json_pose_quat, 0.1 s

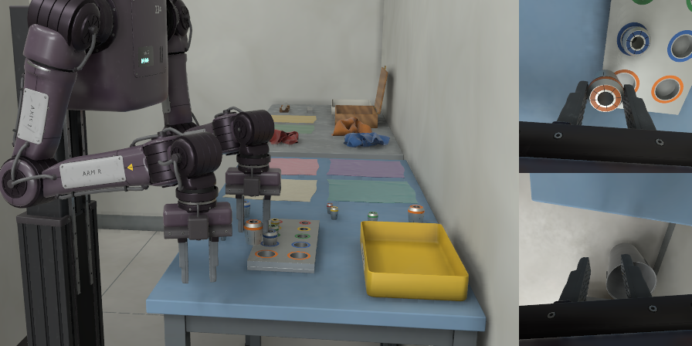R 342 -302 74, 0 1 -100, 93 37 0, 35. L 365 -32 76, 0 0 -100, 99 17 0, 40. Base. Camera 697 -1256 493, -25 94 -23, 97 25 0
{"right": {"position": [0.342, -0.302, 0.074], "rotation": [0.002, -0.561, -0.828, -0.003], "gripper": 0.035}, "left": {"position": [0.365, -0.032, 0.076], "rotation": [0.001, -0.644, -0.765, 0.000], "gripper": 0.040}, "base": [0.000, 0.000, 0.000]}

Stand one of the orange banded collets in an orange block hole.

{"left": {"position": [0.386, -0.039, 0.070], "rotation": [-0.001, -0.644, -0.765, 0.000], "gripper": 0.031}}
